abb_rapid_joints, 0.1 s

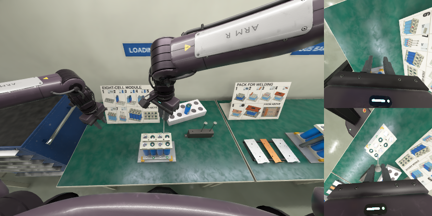R joints 135 7 -119 104 -57 38 -135, 422 13 356, 0 -1 -100, 62 79 -1, 19. L joints 120 65 -132 106 -73 8 22, 446 358 226, 0 0 -100, 96 -27 0, 31. Torso joints 880. Base. Camera 134 7 738, 66 3 -75, 5 -100 0
T_ROB_R: MoveAbsJ [135.2,6.8,-119.1,104.0,-57.1,38.1,-135.1], vmax, fine, tool0;
T_ROB_R: g_MoveTo 19.2;
T_ROB_L: MoveAbsJ [120.4,64.5,-132.0,105.7,-72.9,8.3,21.9], vmax, fine, tool0;
T_ROB_L: g_MoveTo 30.5;
Set_torso [879.5];
Set_base [0.0,0.0,0.0];

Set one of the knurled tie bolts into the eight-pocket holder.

T_ROB_R: MoveAbsJ [136.1,3.5,-117.8,103.3,-54.8,39.3,-141.6], vmax, fine, tool0;
T_ROB_R: g_MoveTo 0.0;
T_ROB_L: MoveAbsJ [120.3,64.4,-131.9,105.7,-72.9,8.3,22.0], vmax, fine, tool0;
Set_base [0.2,-0.1,0.0];
